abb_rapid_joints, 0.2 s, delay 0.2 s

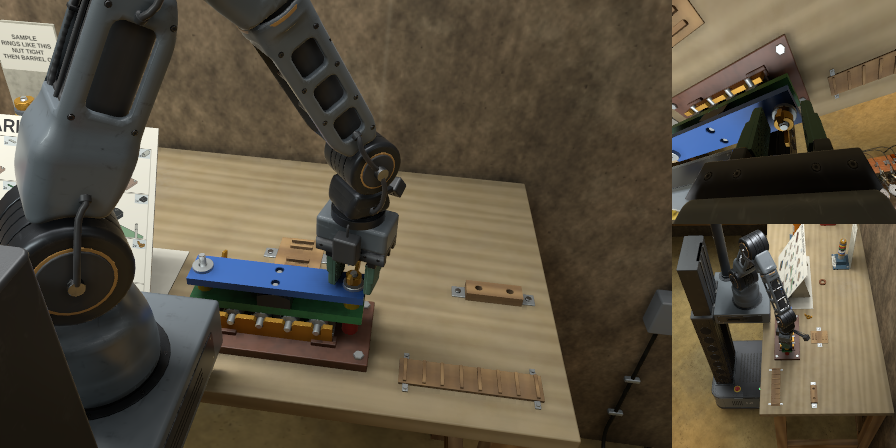R joints 53 19 130 0 31 142, 265 -271 974, 0 0 -100, -25 -97 0, 40. Torso joints 584. Base. Camera -349 -308 1522, 80 9 -60, 13 -99 3
MoveAbsJ [52.8,19.0,130.2,-0.1,30.7,141.9], vmax, fine, tool0;
g_MoveTo 40.2;
Set_torso [584.3];
Set_base [0.0,0.0,0.0];

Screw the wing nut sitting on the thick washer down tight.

MoveAbsJ [52.9,18.9,130.2,0.0,30.7,90.2], vmax, fine, tool0;
g_MoveTo 53.7;
Set_base [-0.1,0.0,0.0];
